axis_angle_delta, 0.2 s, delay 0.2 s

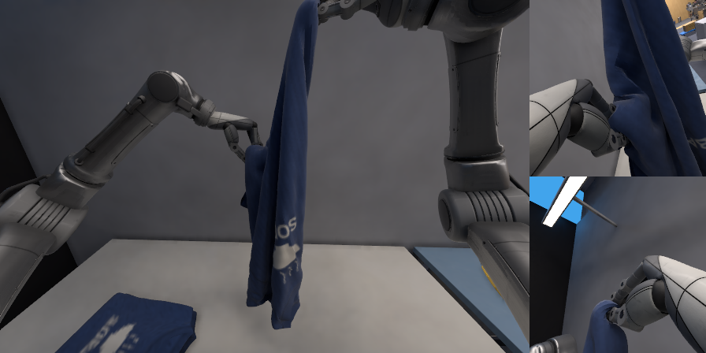R 549 -82 843, 22 92 -33, 59 14 79, 0, tips 17 40 135, 25 54 136, 9 57 138, -11 52 132. L 612 30 558, -6 -33 -94, -38 88 -29, 0, tips 17 -40 134, 26 -54 136, 4 -52 135, -11 -52 131. Base. Head 0 20. Camera 151 0 684, 94 0 -35, 0 -100 0

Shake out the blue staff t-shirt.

right position: 1.3 -2.1 -1.0; rotation: -0.48 -0.20 -0.86 11.8; thumb: 0.6 4.3 -2.2; index: -0.6 -2.3 -1.2; middle: -0.4 -1.7 -1.0; ring: 0.0 0.0 0.0
left position: 0.9 2.5 3.6; rotation: -0.27 -0.37 0.89 13.4; thumb: 0.5 -4.0 -2.0; index: -0.8 2.4 -1.2; middle: 0.1 1.1 -0.6; ring: 0.0 0.0 0.0
head: -0.1 0.0
